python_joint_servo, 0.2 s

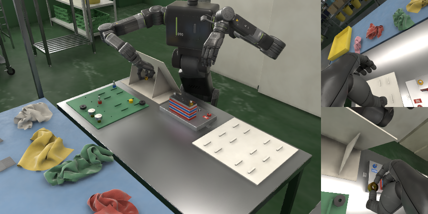R joints 74 45 -83 102 115 -82 -82, 343 -138 187, 0 0 -100, -72 69 0, 8, tips 18 30 106, 18 62 108, 7 45 62, -10 42 56, -22 41 51. L joints 70 59 -39 128 72 -99 46, 399 238 387, 0 0 -100, -98 18 0, 67, tips 15 -5 125, 21 -88 126, 4 -88 125, -12 -88 122, -27 -87 110. Torso joints 381. Base. Camera 1728 618 968, -77 -37 -52, -43 90 -2
right.servo_j([1.288, 0.787, -1.445, 1.787, 1.999, -1.437, -1.439])
right.gripper.move(0.008)
right.move_thumb(0.018, 0.030, 0.106)
right.move_index(0.018, 0.062, 0.108)
right.move_middle(0.007, 0.045, 0.062)
right.move_ring(-0.010, 0.042, 0.056)
right.move_little(-0.022, 0.041, 0.051)
left.servo_j([1.225, 1.032, -0.686, 2.227, 1.262, -1.728, 0.806])
left.gripper.move(0.067)
left.move_thumb(0.015, -0.005, 0.125)
left.move_index(0.021, -0.088, 0.126)
left.move_middle(0.004, -0.088, 0.125)
left.move_ring(-0.012, -0.088, 0.122)
left.move_little(-0.027, -0.087, 0.110)
torso.move(0.381)
base.move(0.000, 0.000, 0.000)

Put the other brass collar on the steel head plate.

right.servo_j([1.315, 0.658, -1.461, 1.793, 1.985, -1.377, -1.315])
right.gripper.move(0.000)
right.move_thumb(0.018, 0.037, 0.103)
right.move_index(0.019, 0.054, 0.104)
right.move_ring(-0.011, 0.042, 0.056)
right.move_little(-0.021, 0.041, 0.051)
left.servo_j([1.225, 1.032, -0.685, 2.226, 1.263, -1.728, 0.806])
left.move_thumb(0.015, -0.006, 0.125)
left.move_little(-0.028, -0.090, 0.110)
